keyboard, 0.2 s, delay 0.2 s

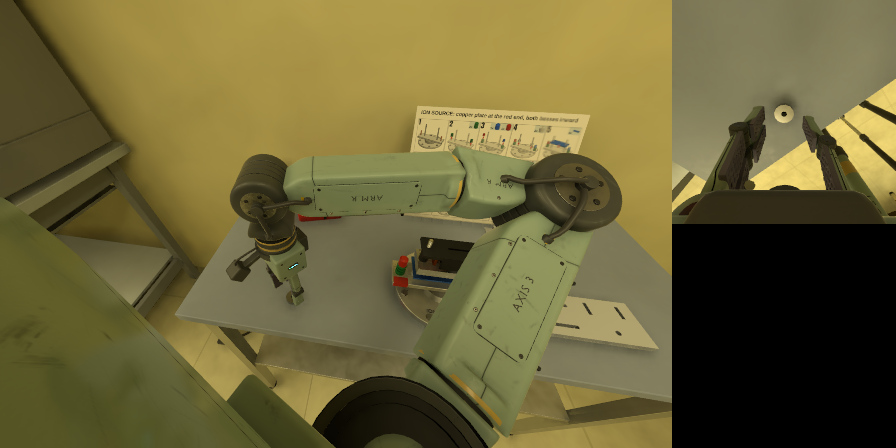R -94 425 243, 0 100 0, 63 0 -78, 48. Base. Head 33 45. Camera 1330, 0 71 71, 100 0 0

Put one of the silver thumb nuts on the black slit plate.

> f5
